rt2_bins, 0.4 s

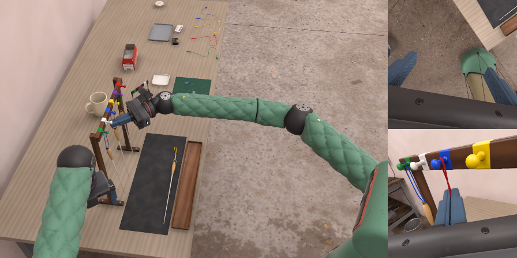R 912 344 355, 0 100 -1, 100 0 0, 0. L 558 533 440, 0 0 -100, 0 -100 0, 110. Camera -73 574 1398, 58 -33 -74, -50 -87 0

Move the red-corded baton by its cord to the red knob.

0 127 126 132 128 128 128 255 128 128 128 128 128 128 0
